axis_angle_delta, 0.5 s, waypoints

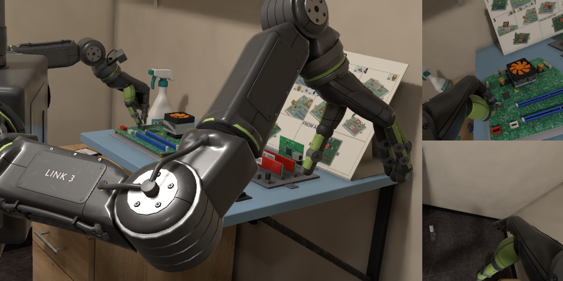R 537 -241 994, 0 0 -100, 100 0 0, 96, tips 15 -12 123, 21 106 124, 4 106 125, -13 107 122, -28 104 102. L 282 610 822, 22 -20 -96, -80 -59 -6, 0, tips 15 -39 124, 16 -52 126, 6 -45 63, -10 -43 56, -22 -41 51. Base. Camera 232 -997 1253, 14 95 -28, 99 -13 7

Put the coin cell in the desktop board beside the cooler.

right position: 0.0 0.0 0.0
left position: 0.1 -0.2 0.0; rotation: 0.87 0.50 0.00 12.5; thumb: 0.3 -1.4 -0.5; index: 0.3 1.4 -0.6; middle: 0.0 0.0 0.0; ring: 0.0 0.0 0.0; little: 0.1 0.0 0.1
base: 0.0 0.0 0.0
